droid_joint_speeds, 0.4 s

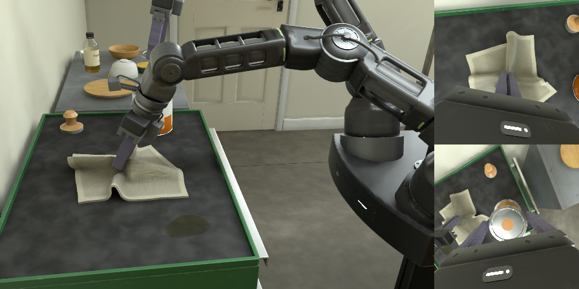R joints -5 25 -9 61 -18 81 9, 610 -328 1186, 20 -5 -98, -23 -97 0, 102. L joints 125 -79 106 60 -116 -58 153, 706 -75 1001, 40 -17 -90, -40 -92 0, 5. Torso joints 594. Camera 675 813 1489, -18 -87 -45, -98 18 5

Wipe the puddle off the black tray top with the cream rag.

[0.00, 0.00, 0.00, 0.00, 0.00, 0.00, 0.00, 0.16, -0.30, 0.27, -0.07, 0.87, 0.01, 0.25, -0.23, 1.00, 0.001]
